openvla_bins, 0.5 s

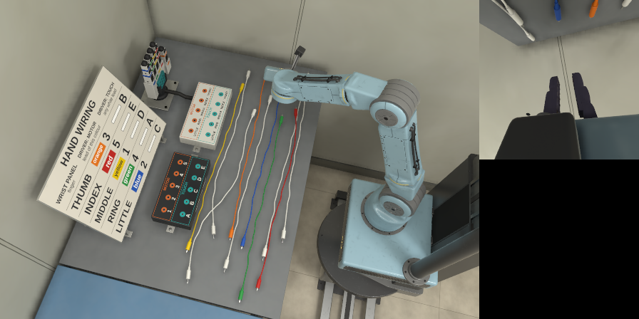R 167 -292 1427, 15 -40 91, -98 -20 7, 19. Base. Camera 1296, 1 -43 -90

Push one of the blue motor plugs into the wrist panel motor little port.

128 143 160 128 128 128 68 128 128 128
